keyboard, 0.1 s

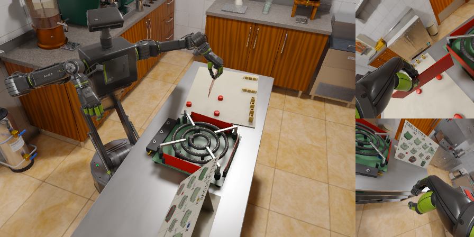R -334 781 914, 0 100 0, 63 0 -78, 24, tips 15 28 125, 23 66 125, 6 66 125, -10 40 66, -22 39 59. L 227 805 1297, 4 100 -1, -94 4 34, 0, tips 15 -41 124, 23 -54 125, 7 -53 125, -10 -43 56, -22 -42 51. Base. Camera 1948, 2 65 76, 100 -3 0

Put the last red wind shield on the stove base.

L> a18 s20
